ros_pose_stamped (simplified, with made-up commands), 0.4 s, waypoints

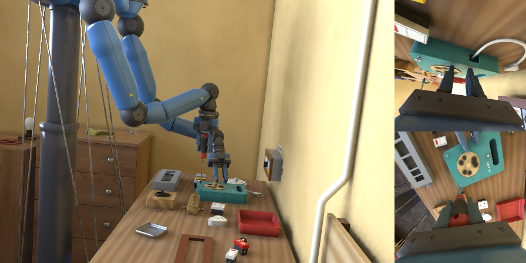R 448 46 208, 0 -1 -100, 99 -15 0, 33. L 527 174 60, 19 -68 -70, 97 26 1, 29. Base. Camera 532 -1525 489, -7 99 -14, 99 9 9
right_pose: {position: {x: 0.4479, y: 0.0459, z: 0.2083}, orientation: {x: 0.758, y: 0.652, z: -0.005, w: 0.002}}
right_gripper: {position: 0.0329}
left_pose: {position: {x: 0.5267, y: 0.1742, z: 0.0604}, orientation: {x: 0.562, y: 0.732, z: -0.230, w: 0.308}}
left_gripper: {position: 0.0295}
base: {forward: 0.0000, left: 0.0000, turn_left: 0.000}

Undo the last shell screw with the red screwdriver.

right_pose: {position: {x: 0.4495, y: 0.0491, z: 0.1950}, orientation: {x: 0.746, y: 0.666, z: -0.005, w: 0.002}}
right_gripper: {position: 0.0000}
left_pose: {position: {x: 0.5265, y: 0.1742, z: 0.0588}, orientation: {x: 0.563, y: 0.733, z: -0.229, w: 0.307}}
base: {forward: -0.0001, left: 0.0000, turn_left: 0.000}
